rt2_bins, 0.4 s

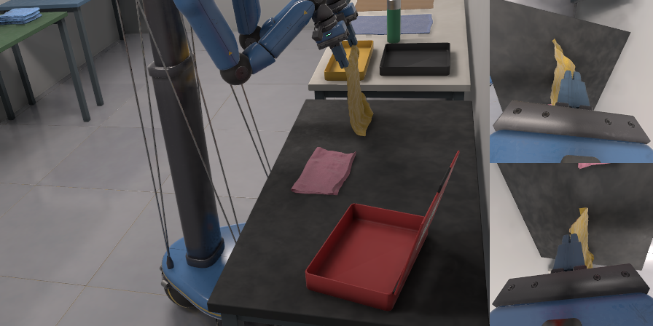R 448 76 257, 36 3 -93, -93 -9 -36, 1. L 431 284 256, 36 3 -93, 93 8 36, 2. Base. Camera 886 -1685 923, -37 80 -48, 93 36 -11

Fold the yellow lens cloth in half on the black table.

0 97 125 107 127 142 128 254 97 125 107 126 142 128 254 128 128 128
